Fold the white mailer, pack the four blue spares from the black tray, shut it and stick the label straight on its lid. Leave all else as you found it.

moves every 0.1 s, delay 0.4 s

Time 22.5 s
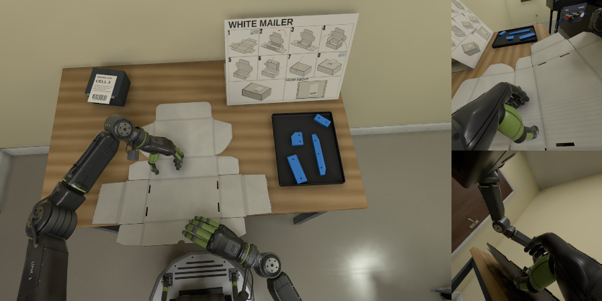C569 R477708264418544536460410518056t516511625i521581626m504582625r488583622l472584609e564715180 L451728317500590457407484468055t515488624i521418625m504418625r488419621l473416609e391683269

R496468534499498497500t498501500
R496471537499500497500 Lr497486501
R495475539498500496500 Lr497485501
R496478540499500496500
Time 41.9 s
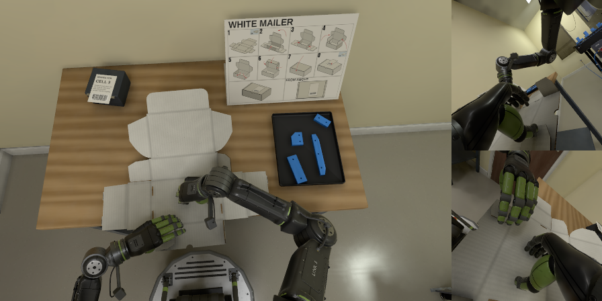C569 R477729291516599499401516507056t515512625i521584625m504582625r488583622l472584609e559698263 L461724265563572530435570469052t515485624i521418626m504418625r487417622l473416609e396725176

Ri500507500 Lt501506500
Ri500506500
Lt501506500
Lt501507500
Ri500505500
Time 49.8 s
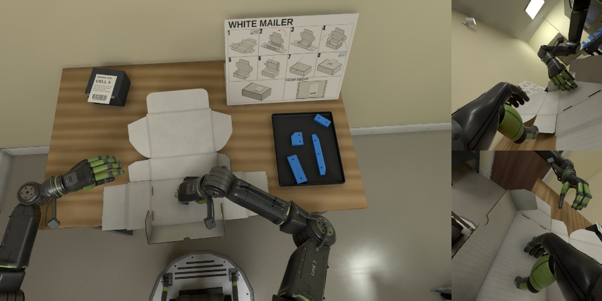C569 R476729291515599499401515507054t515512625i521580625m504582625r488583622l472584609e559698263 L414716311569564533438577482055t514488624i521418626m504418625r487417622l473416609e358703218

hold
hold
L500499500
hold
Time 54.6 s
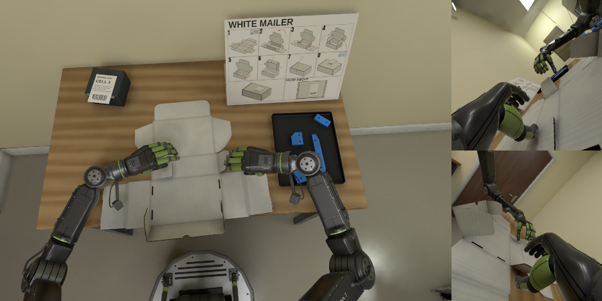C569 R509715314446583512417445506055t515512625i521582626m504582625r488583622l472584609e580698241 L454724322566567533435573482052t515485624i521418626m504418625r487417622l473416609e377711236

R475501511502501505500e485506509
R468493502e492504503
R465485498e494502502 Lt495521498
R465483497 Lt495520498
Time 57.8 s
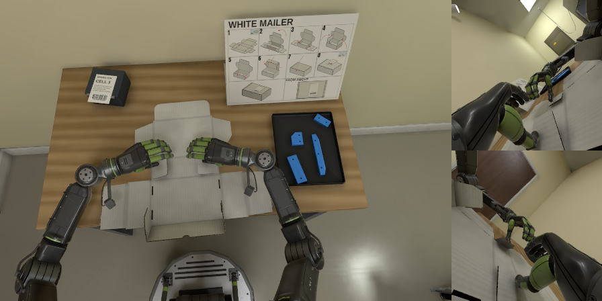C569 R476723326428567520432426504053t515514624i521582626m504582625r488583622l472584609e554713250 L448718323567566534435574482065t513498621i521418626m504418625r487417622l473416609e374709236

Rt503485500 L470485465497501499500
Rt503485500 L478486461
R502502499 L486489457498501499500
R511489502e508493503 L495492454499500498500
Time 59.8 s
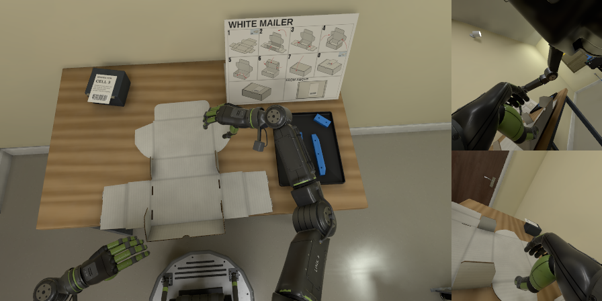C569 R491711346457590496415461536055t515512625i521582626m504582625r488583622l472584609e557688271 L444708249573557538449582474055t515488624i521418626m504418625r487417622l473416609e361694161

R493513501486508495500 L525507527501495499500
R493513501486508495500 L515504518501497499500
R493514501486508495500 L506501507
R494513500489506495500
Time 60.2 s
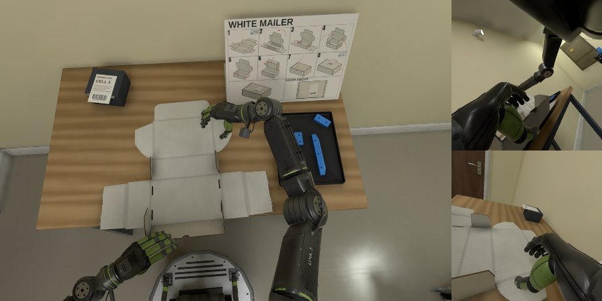C569 R488717348466592480417481553055t515512625i521582626m504582625r488583622l472584609e550684276 L460715255572553544455585472055t515488624i521418626m504418625r487417622l473416609e370707167

R496514500492505496500
R498514500496503498500
R500513499
R500508499500500500500 L500500499
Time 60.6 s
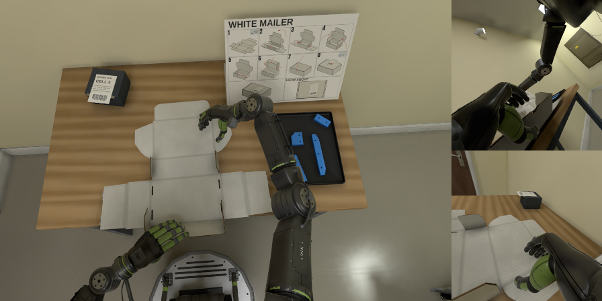C569 R485723348469588464423500564055t515512625i521582626m504582625r488583622l472584609e542681280 L466716261571552548457585471055t515488624i521418626m504418625r487417622l473416609e374714174

R501507498
Rr498502501
hold
Rr498503501
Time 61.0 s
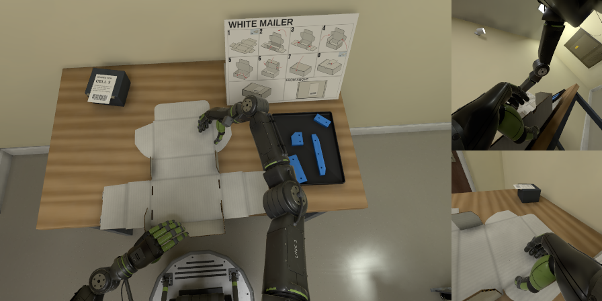C569 R484727349469587461426504567055t515512625i521582626m504582625r489581621l472584609e537680281 L466716261571552548457585471055t515488624i521418626m504418625r487417622l473416609e374714175

Rr497504502 Le505501496
Le514504491
Le520506487
R502507497r497505502 Le516505490
hold
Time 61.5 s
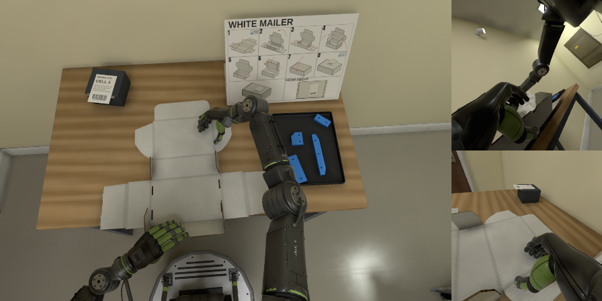C569 R484728349469587461426504567055t515512625i521582626m504582625r489580621l472584609e537680281 L466717261571552548457585471055t515488624i521418626m504418625r487417622l473416609e374714175

Rr497506501
Rr496506501
hold
hold
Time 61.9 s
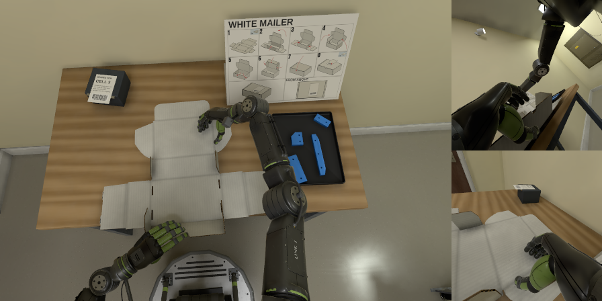C569 R484727349469587461426503567055t515512625i521582626m504582625r488581621l472584609e537680281 L466716261571552548457586471055t515488624i521418626m504418625r487417622l473416609e381716170

R502508498r496507501 L496486512499502502500
R502509498 L492472523498504503500e467498546
L490464526498506504500e468495553
Rr497507501 L490462523497507505500e476494551
L490462524496507505500e482493552
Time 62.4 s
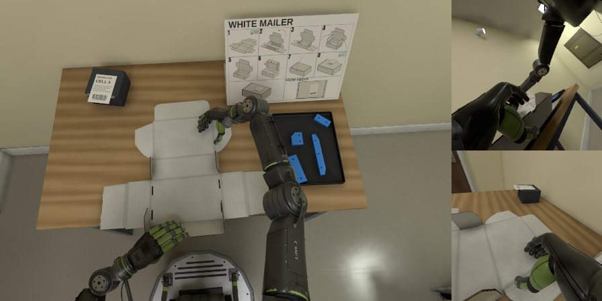C569 R484727349469587462426503567055t515512625i521582626m504582625r487581621l472584609e537680281 L466716261571552547456585471055t515488624i521418626m504418625r487417622l473416609e381717170

R502509498 L491464526496506505500t499500501
Rr496509502 L493466530497505505500
L495470533497504505500
Rr496510502 L496473537497502505500t498500500
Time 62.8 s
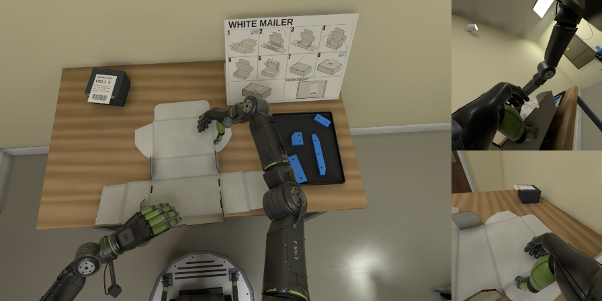C569 R484727349469587462426503567055t515512625i521582626m504582625r488580621l472584609e537680281 L461701271571559539448581473055t516488624i521418626m504418625r487417622l473416609e368715192

L497477539498500505500
L498481541498499506500
Rr496511502 L498485542497499506500
L498489543497499505500t497501499
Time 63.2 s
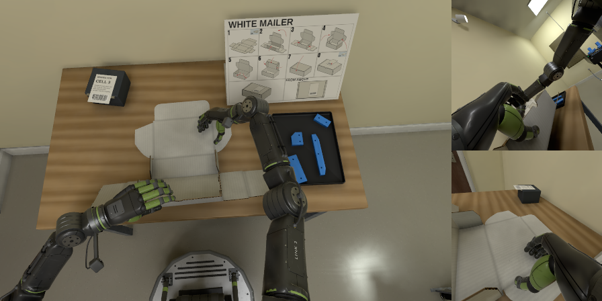C569 R484727349469587462426503567055t515512625i521582626m504582625r488580621l472584609e537680281 L458688284569566530439575473055t516488625i521418626m504418625r487417622l473416609e365711215

Rr496512502 L498493544498499505500
L499498541498499506500
Rr495513501 L500503536497498508500t497502500
L502507528496497510500
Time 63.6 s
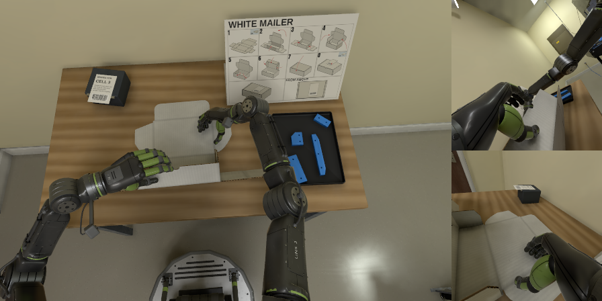C569 R484727349469587462426503567055t515512625i521582626m504582625r488580621l472584609e537680281 L457680302562573527433568470054t516487625i521418626m504418625r487417622l473416609e367704236

L504510520495496511500
Rr495514501 L506513514494494512500t498502500
L507515510493493513500
Rr495515500 L507515507492493514500
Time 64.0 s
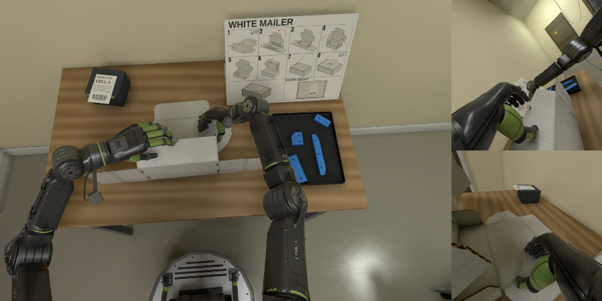C569 R484727349469587462426503567055t515512625i521582626m504582625r488580622l472584609e537680281 L457681318554581525427559466054t515487624i521418626m504418625r487417622l473416609e373697249

L508514506493493513500
Rr494515500 L506513504495495509500t501500501
L503512502497498504500t502499501
Rr494515501 L501509502499499501500
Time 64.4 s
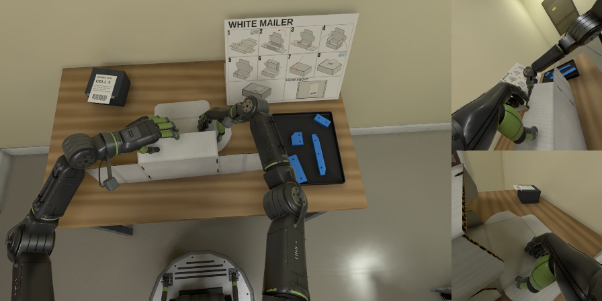C569 R484727349469587462426503567055t515512625i521582626m504582625r488581622l472584609e537680281 L458687324535592520421540454056t513489624i521418626m504418625r487417622l473416609e376691257

Lt502497500
hold
Lt502497500
R501506499 L501504500t502496500
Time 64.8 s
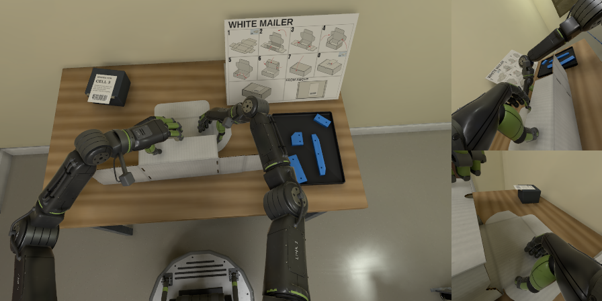C569 R484727349469587462426503567055t515512625i521582626m504582625r488582621l472584609e537680281 L460691325522596515420527447058t514491625i521418626m504418625r487417622l473416609e380687262

R503491498 L501505498502500499500
R506473496499501498500r495515500 L502506496503500499500t502496500
R513463492503504497500r501499500e538494494 L502506494504501499500t502496500
R521463486506506495500r504490500 L503505491505501499500t502496500
R527464482508507494500r505488500 L504504491
R530462480509508493500r503491499 L504504494502500499500
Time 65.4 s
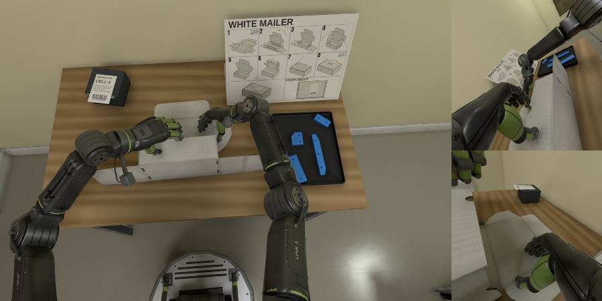C569 R485726348470587461426505567055t515512625i521582626m504582625r484592623l472584609e538680281 L459691325522596516420527447057t514490624i521418626m504418625r487417622l473416609e379687262

R532461479509510492500 Lt505499501
R531463476509510491500 Lt506500501
R530466473508510491500
R530468470507511491500 Lt506502501
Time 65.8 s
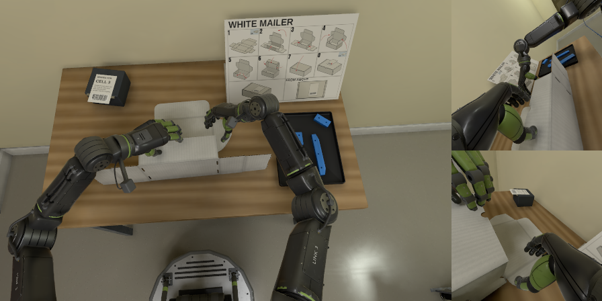C569 R493711344474592471432504573055t515512625i521582626m504582625r486587622l472584609e557678275 L459691323521595521419529448054t512487624i521418626m504418625r487417622l473416609e378688260

R530471467506511490500 Lt506503501
R528475464505511490500 Lt505504501
R525480460504511491500 Lt504505501
R520486456501509493500 Lt504506500
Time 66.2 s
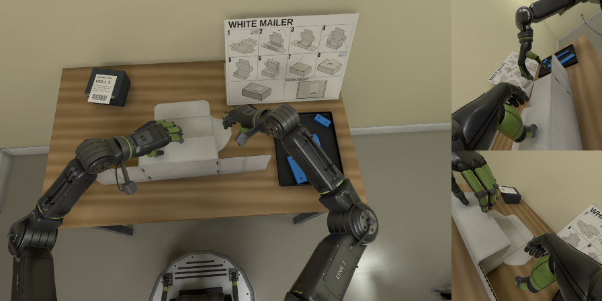C569 R507696335483598488445501584055t515512625i521582626m504582625r488583621l472584609e576672265 L460691322521595522420529448051t514484624i521418626m504418625r487417622l473416609e378688260

R515495455499507495500 Lt504507500
R509506456498504498500 Lt503507500
R505519464497503499500 Lt503507500
R502531477 Lt502507500
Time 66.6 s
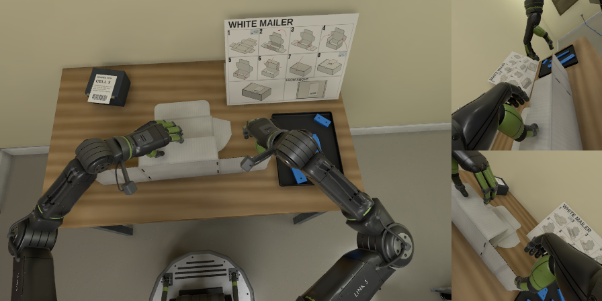C569 R520685320496600499461500592055t515512625i521582626m504582625r488583621l472584609e588665254 L460691322521595522420530448051t516484625i521418626m504418625r487417622l473416609e378688260

R500542489 Lt502507501
R499549496 Lt501507501
R499539498 Lt501508501
R499518499e501501497 Lt500508500
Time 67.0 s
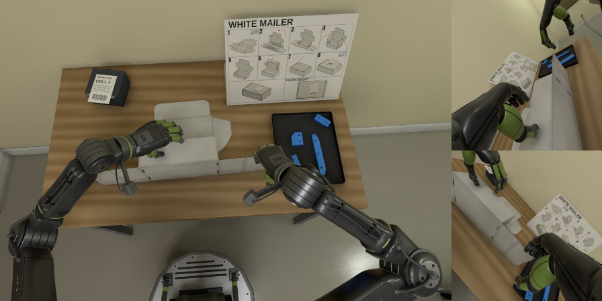C569 R526688302500600498469502595055t515512625i521582626m504582625r488583621l472584609e596662242 L460691322521595522420530448053t517486624i521418626m504418625r487417622l473416609e378688260

R499503499 Lt500509500
hold
Lt500509500
hold
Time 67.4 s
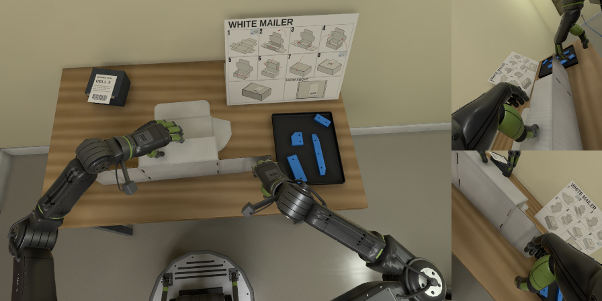C569 R526707299500600497469503595055t515512625i521582626m504582625r488583621l472584609e598665236 L460691322521595522420530448053t517486625i521418626m504418625r487417622l473416609e378688260

Lt500510500
R498498500
hold
Lt500510500
Lt500511500
hold
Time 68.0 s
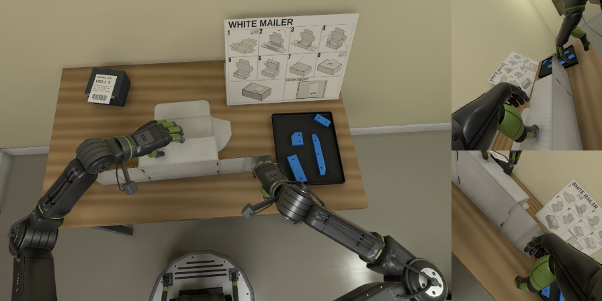C569 R526708299500600497469503595055t515512625i521582626m504582625r488583621l472584609e598665236 L461691322521595522420530448054t516487624i521418626m504418625r487417622l473416609e378688260

R499499501501500500500
R501502513504498501500 L498508498
R504504527506496502500 L499510498501501499500t500512500
R505502537504494502500 L499510496502501500500
R503500543501492501500 L499509494503500500500
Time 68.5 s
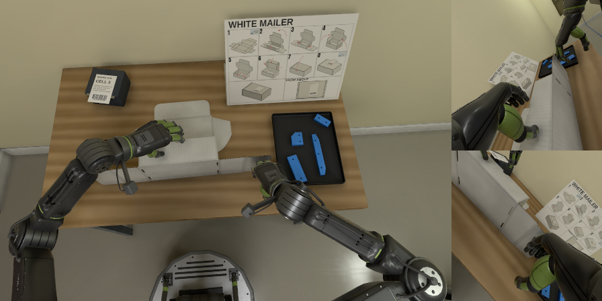C569 R526707299500600497469503595055t515512625i521582626m504582625r488583621l472584609e598665237 L461691322521595522420530448054t515487624i521418626m504418625r487417622l473416609e378688260

R493498542500490502500 Lt503514500
R483497540500490502500 Lt505515500
R474497535500490502500 Lt506515500
R468498531499489502500 Lt507516500
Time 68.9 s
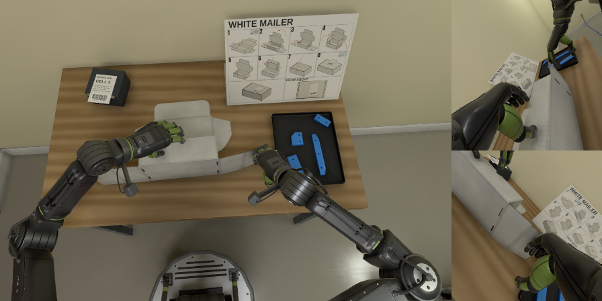C569 R527709312498600502462497593055t515512625i521582626m504582625r488583621l472584609e597666238 L461691322521595524419531449052t512485624i521418626m504418625r487417622l473416609e378689259

R463498524499489501500 Lt508516500
R459498517499488502500e472502530 Lt508516499
R459500509497487504500e474504524 Lt508517499
R462502504495486505500i501500500e474506521 Lt508517499
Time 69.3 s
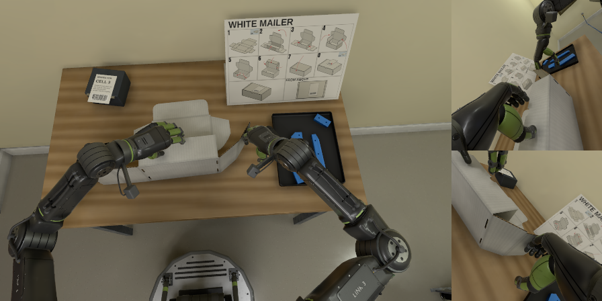C569 R520708329494600500448497586055t515512625i520582626m504582625r488583621l472584609e588672252 L461691322521595525419531450053t511486624i521418626m504418625r487417622l473416609e377689259

R467505500494486506500
R471506498492486506500 Lt506514500
R475508495490485506500i501503499 Lt505513500
R480509493490485506500 Lt504510500
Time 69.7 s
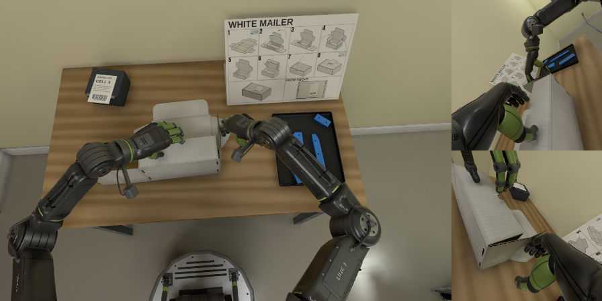C569 R502708335490599494433498574055t515512625i520582626m504582625r488583621l472584609e576674265 L461691322521595525419531450054t515487623i521418626m504418625r487417622l473416609e377689259

R487510492489486506500i502504500 Lt503509500
R493507493490487504500i502503500 Lt502508500
R497495496494489501500 Lt501508500
R499481500498491498500 Lt500507500
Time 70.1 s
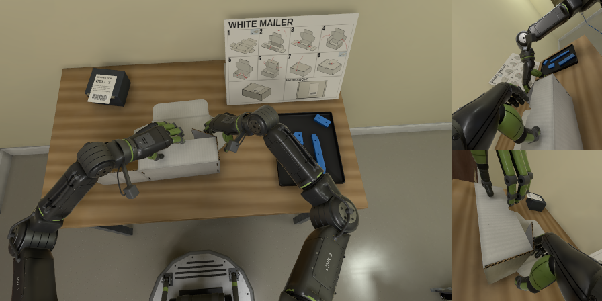C569 R491711334484596479419499558054t515512625i520580625m504582625r488583621l472584609e565677272 L461690321520595525419531450057t518490623i521418626m504418625r487417622l473416609e378689259

R501466504503492495500i502498501 Lt499506501
R503457505508492493500 Lt499505501
R503453500510491491500i501496501 Lt498505501
R502455494511490490500
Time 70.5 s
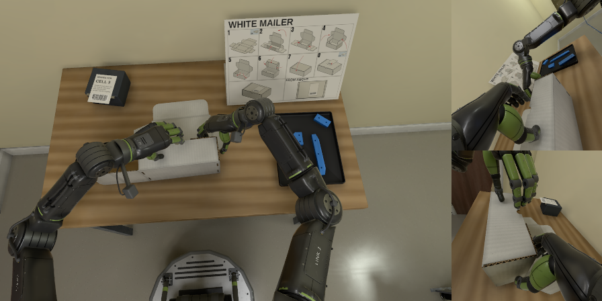C569 R488711333484593466410501543056t515512625i521585625m504582625r488583621l472584609e557678276 L460691321521595524419531449056t519489623i521418626m504418625r487417622l473416609e377689259

R500467483511489491500i500496500e507478501 Lt499506501
R498481474511488492500i500498500 Lt500507501
R496492468511488493500i499500500
R496500467511489494500
